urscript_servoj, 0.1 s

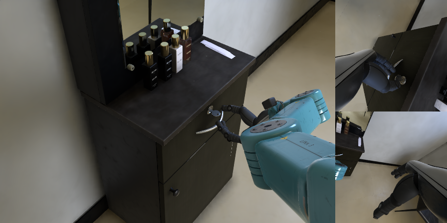R joints 126 33 -79 119 68 -97 83, 583 -93 829, 0 0 -100, 100 0 0, 96, tips 15 -12 123, 21 106 124, 4 106 125. L joints 77 6 -76 47 5 -83 -101, 729 241 501, 79 60 -13, 34 -24 91, 27, tips 15 -26 125, 21 -67 126, 4 -70 125. Torso joints 25. Camera 47 436 1186, 72 -6 -69, -9 -100 -2
servoj([2.2061, 0.5740, -1.3829, 2.0782, 1.1871, -1.6888, 1.4434]) # right
rq_move(0) # right
set_thumb([0.015, -0.012, 0.123]) # right
set_index([0.021, 0.106, 0.124]) # right
set_middle([0.004, 0.106, 0.125]) # right
servoj([1.3390, 0.0976, -1.3269, 0.8145, 0.0905, -1.4531, -1.7572]) # left
rq_move(182) # left
set_thumb([0.015, -0.026, 0.125]) # left
set_index([0.021, -0.067, 0.126]) # left
set_middle([0.004, -0.070, 0.125]) # left
set_torso([0.025])

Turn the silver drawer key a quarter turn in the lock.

servoj([1.3038, 0.1139, -1.3368, 0.9811, 0.0721, -1.5929, -1.7149]) # left
rq_move(178) # left
set_thumb([0.015, -0.025, 0.124]) # left
set_index([0.021, -0.068, 0.126]) # left
set_middle([0.004, -0.069, 0.125]) # left
